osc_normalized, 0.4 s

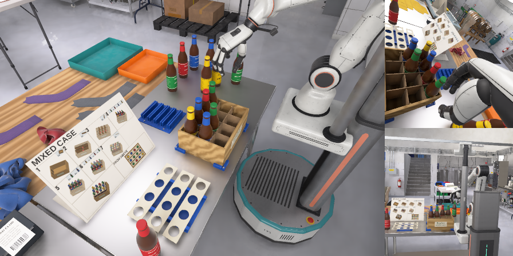R 447 131 277, 3 3 -100, 71 71 4, 41, tips 21 35 176, 34 97 178, 9 97 177, -14 57 94, -30 55 84. Base. Camera 137 1034 859, 34 -61 -71, -88 -48 0

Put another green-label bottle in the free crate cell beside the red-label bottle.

[0.086, -0.575, -0.009, -0.003, 0.009, -0.005, 0.40, 0.000, 0.000, 0.000, 0.000, 0.000, 0.000, 0.000, 0.000, 0.000, 0.000, 0.000, 0.000, 0.000, 0.000, 0.000, 0.000, 0.000, 0.000]
